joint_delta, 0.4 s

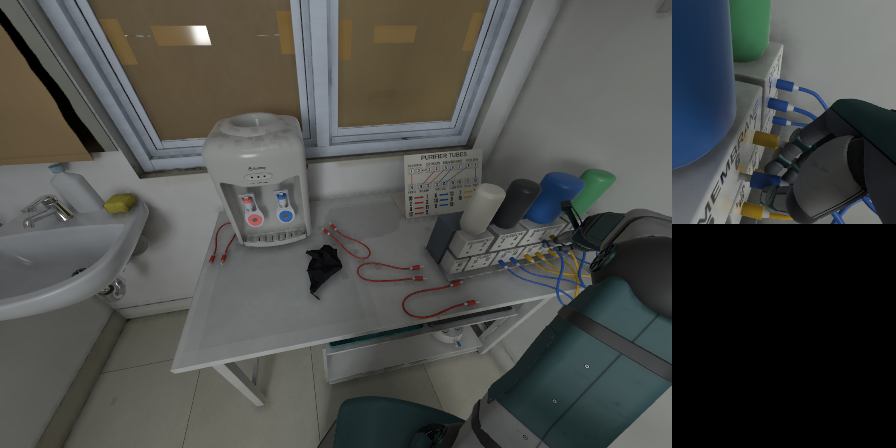R joints 36 31 86 21 50, 634 -378 878, 47 23 -86, 27 -96 -11, 7, tips 14 33 124, 22 56 126, 3 55 125. Torso joints 437. Base. Camera 22 190 1397, 73 15 -66, 20 -98 0

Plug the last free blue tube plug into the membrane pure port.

R493504494502497493t504527490i497482492m501491496 B500500500
